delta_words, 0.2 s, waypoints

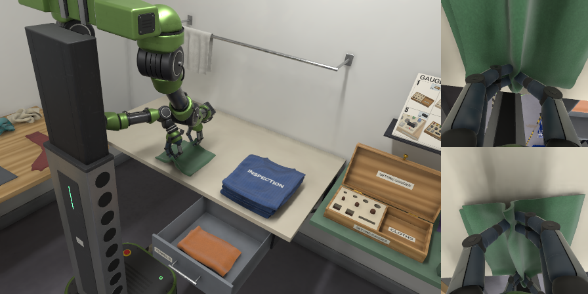R -65 1006 1620, 0 100 0, 83 0 -56, 4, tips 0 -14 144, 12 7 147, -12 7 146. L -163 1005 1468, 0 100 -1, 85 0 -52, 2, tips 0 8 144, 12 -11 146, -12 -11 146. Base. Camera 1854, 4 53 84, 100 -8 0

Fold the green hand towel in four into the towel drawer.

R up 30 close 4t500516493i500486493m500487494 L up 30 near 1 tipaway 0 close 2t500485493i500514494m500515494
